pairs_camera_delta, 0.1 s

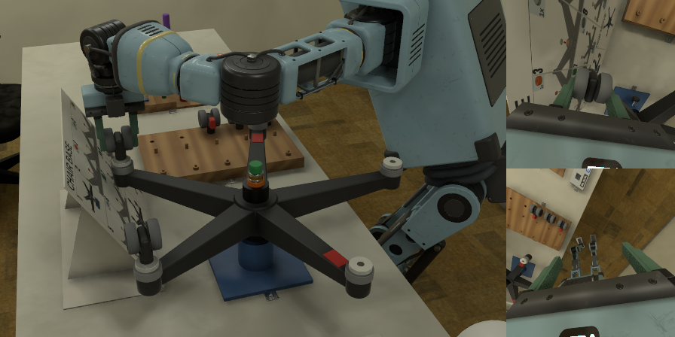R 139 -587 1651, 0 86 52, 52 -44 73, 110. L -267 -53 1263, 0 85 53, 96 -15 25, 51. Base. Camera 803, 0 -86 -52

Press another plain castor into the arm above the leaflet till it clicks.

R: position x=+0 y=+0 z=+0 | L: position x=+1 y=-1 z=+0 rotation rx=-0.4 ry=+0.2 rz=-0.2 grip=-13
